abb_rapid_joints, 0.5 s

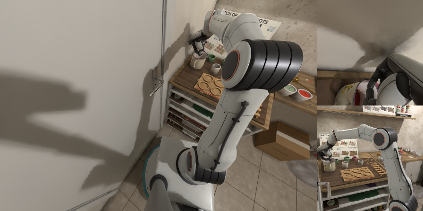R joints -4 22 83 -11 38 -39, 785 42 108, 16 -30 -94, 89 46 0, 0, tips 25 56 155, 27 74 157, 9 63 95, -14 59 85, -31 57 77. Torso joints 377. Camera 8 171 578, 50 11 -86, 21 -98 0
MoveAbsJ [-4.1,21.9,83.3,-11.4,38.5,-38.9], vmax, fine, tool0;
g_MoveTo 0.0;
Set_thumb [24.6,56.3,154.7];
Set_index [27.0,74.4,157.0];
Set_middle [9.1,62.6,95.5];
Set_ring [-14.3,58.8,84.7];
Set_little [-30.6,57.3,76.9];
Set_torso [377.4];

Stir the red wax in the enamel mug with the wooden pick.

MoveAbsJ [-4.1,18.8,87.5,-11.0,37.2,-38.5], vmax, fine, tool0;
Set_thumb [24.9,59.8,153.2];
Set_index [27.2,71.0,155.1];
Set_middle [9.4,62.7,94.7];
Set_ring [-14.2,58.8,84.5];
Set_little [-29.5,57.3,76.5];
